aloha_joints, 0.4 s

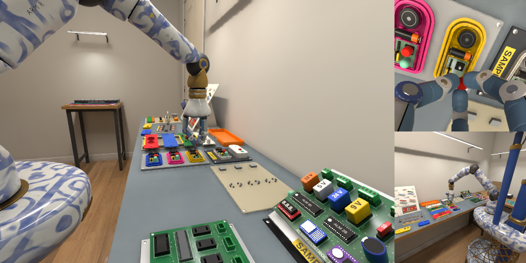R joints -41 38 -21 89 15 55 25, 522 232 71, 1 0 -100, 99 -16 1, 8, tips 0 -10 147, 11 6 147, -11 6 146. Torso joints 520. Base. Camera 378 -347 265, 23 94 -26, 97 -24 2
[-0.720, 0.664, -0.367, 1.551, 0.268, 0.967, 0.436, 0.05, 0.000, -0.010, 0.147, 0.011, 0.006, 0.147, -0.011, 0.006, 0.146, 0.520, 0.000, 0.000, 0.000]

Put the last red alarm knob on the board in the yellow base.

[-0.718, 0.672, -0.361, 1.559, 0.274, 0.951, 0.433, 0.00, 0.000, -0.006, 0.145, 0.004, 0.004, 0.144, -0.005, 0.004, 0.143, 0.520, 0.000, 0.000, 0.000]
